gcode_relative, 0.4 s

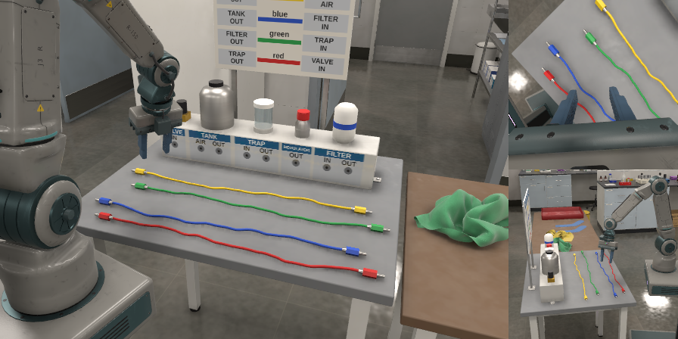R 430 113 1008, 9 26 -96, 93 -37 -1, 48. Base. Camera -237 -601 1450, 75 48 -46, 54 -84 1

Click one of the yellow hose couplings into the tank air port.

G91 G1 X46.7 Y71.3 Z-39.8 A3.1 B-1.0 C12.4 S39.0
